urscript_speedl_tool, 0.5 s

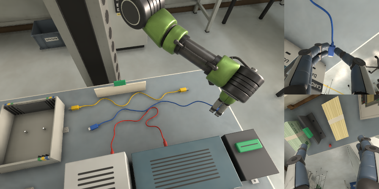R -811 469 93, 0 100 0, -7 0 -100, 126, tips 0 -75 146, 12 74 147, -12 74 147. L 297 562 291, -2 100 -2, 67 3 74, 12, tips 0 15 145, 12 -14 147, -12 -15 146. Base. Camera 1456, 0 85 53, 100 0 0

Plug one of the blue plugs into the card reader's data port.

speedl(in_tool([0.000, 0.000, 0.000, 0.00, 0.00, 0.00]), a=5) # right
rq_move(0) # right
set_thumb([0.000, 0.000, 0.000]) # right
set_index([0.000, 0.000, 0.000]) # right
set_middle([0.000, 0.000, 0.000]) # right
speedl(in_tool([-0.076, -0.032, 0.016, 0.03, 0.03, 0.84]), a=5) # left
rq_move(254) # left
set_thumb([0.000, 0.000, 0.000]) # left
set_index([0.000, 0.000, 0.000]) # left
set_middle([0.000, 0.000, 0.000]) # left
set_base([0.000, 0.000, 0.000])
